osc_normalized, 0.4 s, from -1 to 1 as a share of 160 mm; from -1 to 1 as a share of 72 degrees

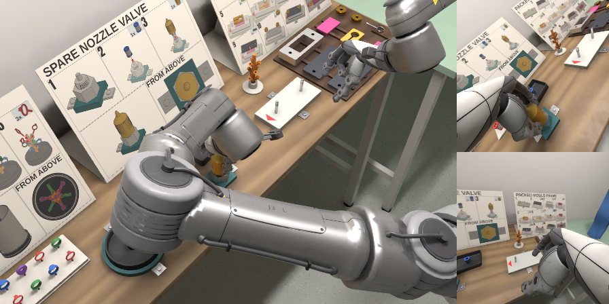R 535 14 1043, 18 43 -89, 93 -38 1, 38, tips 12 13 134, 16 88 135, 6 47 80, -11 43 71. L 562 282 920, 0 1 -100, -100 10 0, 33, tips 14 -25 134, 27 -73 135, 8 -76 136, -11 -47 60. Camera -91 665 1887, 53 -33 -78, -53 -85 0

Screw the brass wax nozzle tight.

[0.000, 0.000, 0.000, 0.000, 0.000, 0.000, 0.25, 0.000, 0.000, 0.000, 0.000, 0.000, 0.000, 0.000, 0.000, 0.000, 0.000, 0.000, 0.000, 0.005, 0.000, 0.000, -0.003, 0.003, 0.393, 0.15, -0.009, 0.053, 0.000, -0.004, -0.059, 0.001, -0.005, -0.049, -0.004, 0.000, 0.013, 0.025]
